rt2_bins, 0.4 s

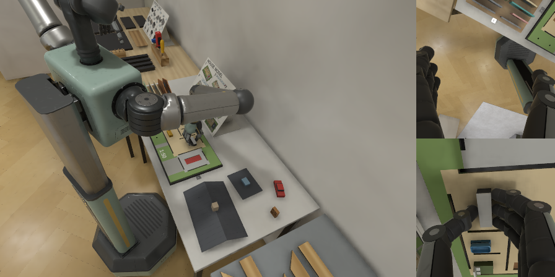R 414 -110 22, 1 -1 -100, -93 36 -1, 17, tips 0 -19 145, 23 16 147, 0 16 147, -23 16 147. L 363 427 425, 0 0 -100, 0 -100 0, 126, tips 0 76 145, 23 -74 147, 0 -74 147, -23 -74 147. Base. Camera -227 -714 995, 53 42 -73, 67 -74 7

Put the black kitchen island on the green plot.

0 128 127 141 128 128 127 172 128 118 128 128 138 128 128 139 128 128 138 128 128 128 128 128 128 128 0 128 128 128 128 128 128 128 128 128 128 128 128 128 128 128
